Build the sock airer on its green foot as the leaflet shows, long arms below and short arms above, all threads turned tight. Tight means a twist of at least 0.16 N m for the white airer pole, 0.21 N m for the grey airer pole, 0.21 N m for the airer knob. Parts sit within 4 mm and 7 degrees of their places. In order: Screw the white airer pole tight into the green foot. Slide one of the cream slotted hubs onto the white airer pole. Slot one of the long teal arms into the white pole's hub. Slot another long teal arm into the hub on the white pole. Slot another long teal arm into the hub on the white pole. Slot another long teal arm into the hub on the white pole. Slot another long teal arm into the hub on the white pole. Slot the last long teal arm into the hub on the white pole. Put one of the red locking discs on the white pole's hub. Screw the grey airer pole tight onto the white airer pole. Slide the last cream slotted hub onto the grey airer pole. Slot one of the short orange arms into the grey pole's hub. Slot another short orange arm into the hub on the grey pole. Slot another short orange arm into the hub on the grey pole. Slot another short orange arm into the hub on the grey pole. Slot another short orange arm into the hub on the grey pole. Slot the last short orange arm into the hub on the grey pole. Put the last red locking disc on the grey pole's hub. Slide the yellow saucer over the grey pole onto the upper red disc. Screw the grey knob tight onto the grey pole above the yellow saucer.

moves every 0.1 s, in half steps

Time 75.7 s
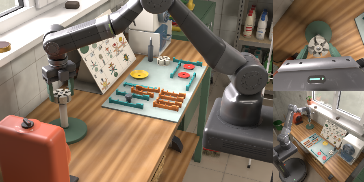C529 R432677554500600500581500558068e515578543

R504508502
R502508502
R502508500
R502510500
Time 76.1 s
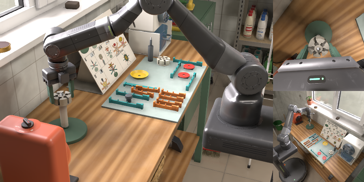C529 R432679554500600500581500558068e515579543

R502510502
hold
hold
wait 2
R504500502500498502513
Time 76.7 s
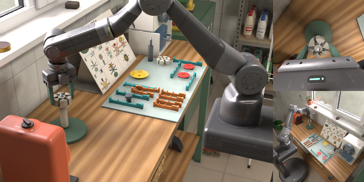C529 R432681554500600500581500558068e514579543

hold
R502500502500500500500
hold
R502498500
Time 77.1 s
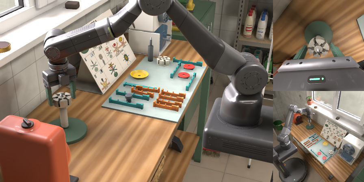C529 R432681555500600500581500559081e514579543

hold
hold
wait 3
R504498504
R506498504
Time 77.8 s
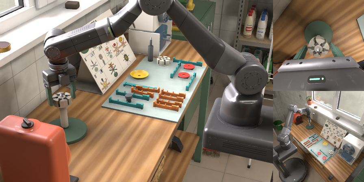C529 R432681555500600500581500559081e514579543

hold
hold
R502498502
hold
R502488502
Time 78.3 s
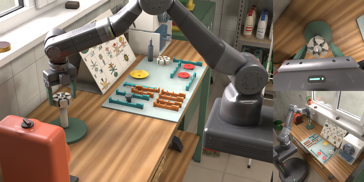C529 R433681555500600500581500559081e514579544

R502474500
R504454502
R506440506
R516442520500496500500
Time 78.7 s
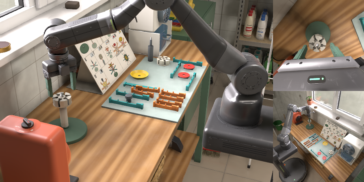C529 R433670556500600500581500559081e517575544

R526456536500492500460
R540474556500488500460
R552488574500484500460
R562498590500480500500
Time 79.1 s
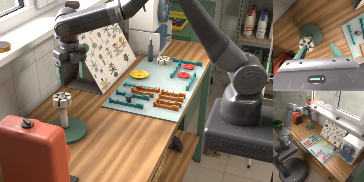C529 R442666569500600500574500567076e524569549

R568506600500478500500
R572520604500480500460
R574534604500480498481
R574544604500480496500
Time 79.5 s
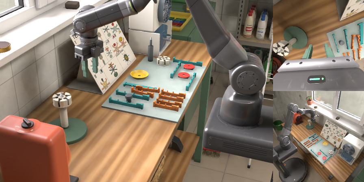C529 R458672592500600499562500578041e530564560

R574550602498480494500
R576552600492482486500
R578552600486484476500
R578552600484484470500
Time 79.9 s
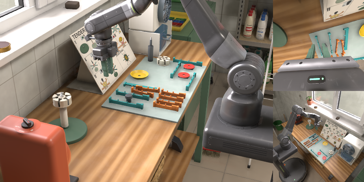C529 R474683614513599492551500586024e528569574

R580550600484482470500
R580548598484484470500
R576548594486486470500
R566548582490486474500
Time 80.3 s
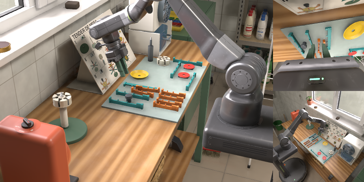C529 R490694635536592483541501591024e523582592

R554544566492488478500
R538534546496492484500
R524522528498496490500
R512510512
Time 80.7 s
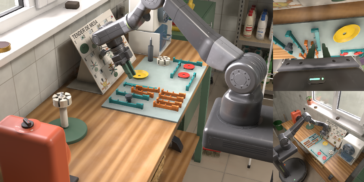C529 R498701645546587482536501593024e520593601

R504502502502498498500
hold
hold
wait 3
R500500496
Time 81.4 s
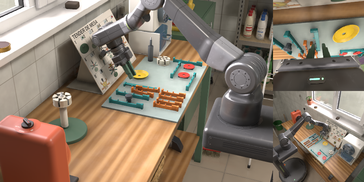C529 R498701645547587483535500594024e520593601

hold
hold
hold
R500502496
R502508494
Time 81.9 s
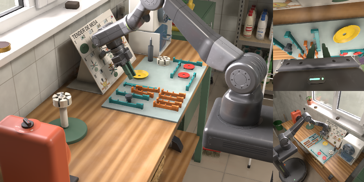C529 R497702644547587483535500594024e520594601

R506516494500498500500
R512522494
R516524492
R516524494
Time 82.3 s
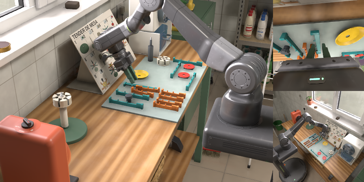C529 R500707643547587483534500594024e519595601

R514522494
R512518494
R508510496
R506506498
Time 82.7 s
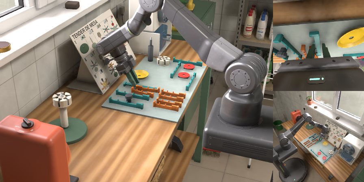C529 R502711642547587483534500594024e519596602

hold
hold
R500498498500500500476
hold
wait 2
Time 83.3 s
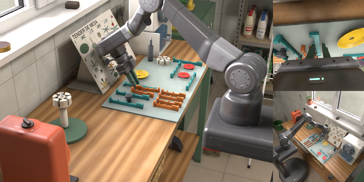C529 R502711642547587483534500594021e519596602

hold
hold
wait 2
R502486498
R502472498
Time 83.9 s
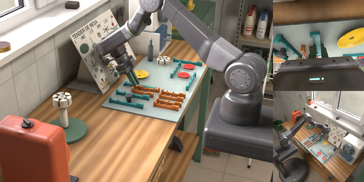C529 R502710642547587483534500594015e519595602

R502466498500500502500
R502468500500496504500
R506470504502492508500
R508474506504486512500
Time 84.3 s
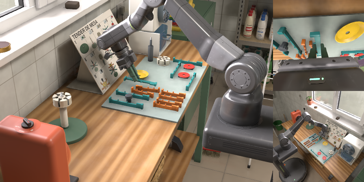C529 R502703643545588485531500595015e522590600

R510474508506480518500
R512474508506476524500
R514474510506472528500
R514472512506468532500
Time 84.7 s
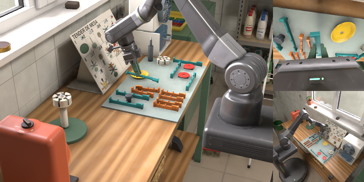C529 R505698645531595495514500599015e530578597

R514470514502464536500
R516468514500462540500
R516468512496460542500
R516466510494458542500
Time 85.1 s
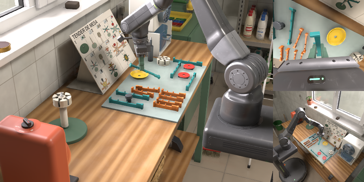C529 R508692648502600500485501599015e543567595

R518468510490456542500
R520470508486456542500
R520472506480454542500
R520474504478454540500
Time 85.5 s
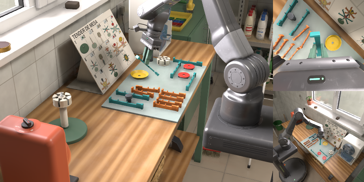C529 R512686650473595485454500589015e556563600

R522478502474454538500
R524480502472454536500
R526484502470456532500
R526488500470460528500
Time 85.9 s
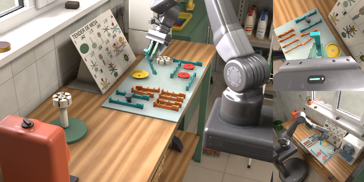C529 R516681652459580456427500568015e561569613

R524490498470462522500
R524492498472466518500
R522496498474470516500
R522498498476474514500
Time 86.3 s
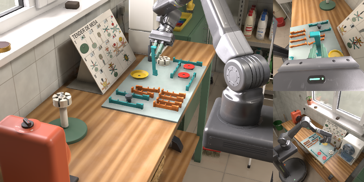C529 R521680652463562431412500547015e561580625

R516502498480478510500
R512508500484484506500
R510516498490490502500
R506522498496494502500
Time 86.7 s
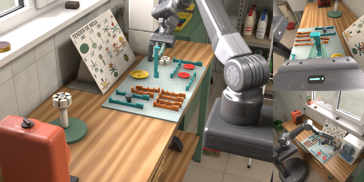C529 R524682652469551419407500536015e559589631

R502526498
R502526496
R502514496
hold
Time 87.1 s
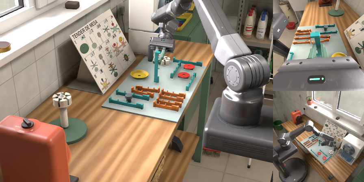C529 R524687652470550419406500535015e559593633

hold
R500500498
R500502498
R500504498
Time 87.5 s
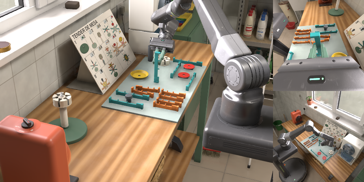C529 R524688652470550419406500535015e558593633

R502504498
R502502498
R502502498
hold
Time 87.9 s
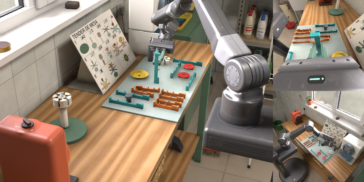C529 R524688652470550419406500535015e558594634

hold
R500500496500500500525
hold
hold
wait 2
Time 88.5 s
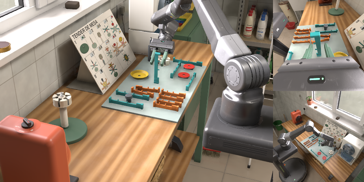C529 R524689652470550419406500535040e558594634

R502498498
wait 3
R504494504
R506488512
R510484522
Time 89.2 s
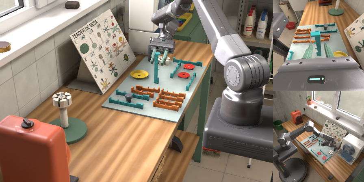C529 R525688654470550419406500535040e559594634

R512480530
R516478532500504500500
R518478532502510498500
R520484524502520498500
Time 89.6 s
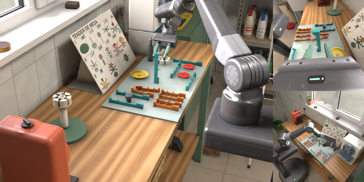C529 R528683661467551420407500538040e562594636

R520490514504528498480
R520498502506536498500
R516506490506544496500
R516512482506550494500
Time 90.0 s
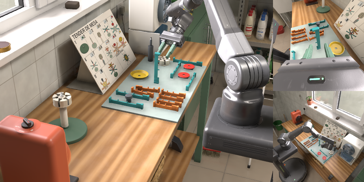C529 R532683662449554433421500561040e571587634

R516514480508556494500
R514514478508558492500
R512514476506560490500
R508516474506560490500
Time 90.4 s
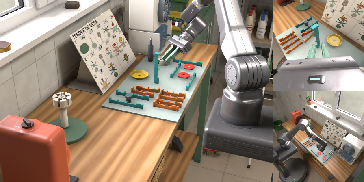C529 R534687658429560463454501589020e579574625

R506516472504560490500
R502516474502560490500
R498516476502558490500
R490518480502552490500
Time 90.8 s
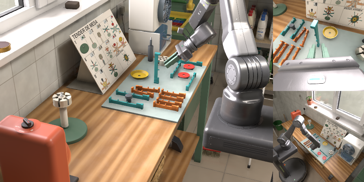C529 R535691653425566498498501600020e581565616

R486522482500546492500
R484524488498540494500
R484522492498532494500
R488516494500522494500
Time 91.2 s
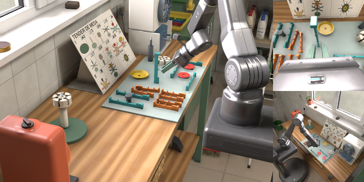C529 R531696650431570520529501596020e578564613

R492510494500514496500
R498504498500508500500
hold
hold
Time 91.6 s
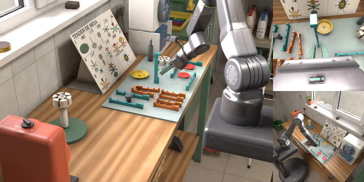C529 R530698650434571525536500593020e576564613

hold
hold
R494502498
R488508500500502500500
R484514502
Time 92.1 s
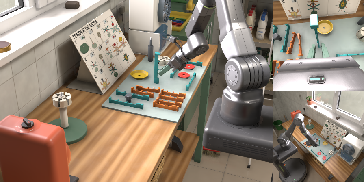C529 R529699650434571525536501593020e575565614

R482516504
R482516506
R482518504
R486516502
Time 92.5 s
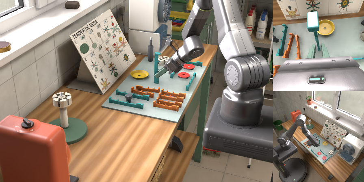C529 R525703652434571525536501593020e572568617

R488510502
R492506502
R496504500
hold
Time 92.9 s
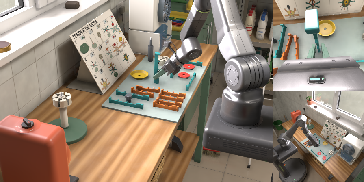C529 R523705652434571525536501593020e571570619

R500498498
R500498498502500500480
hold
R502498498500500500500
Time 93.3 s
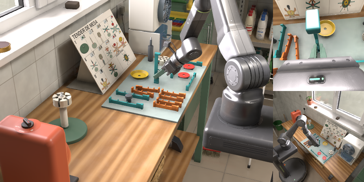C529 R523705652434571526536500593006e571571619

hold
hold
hold
R500492498500500498500
R500484498
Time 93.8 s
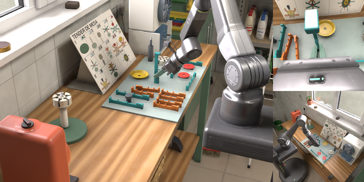C529 R523704652434571525536500593006e570570618

R502474496498500492500
R504466496494500486500
R504458496492500482500
R504456494492500478500
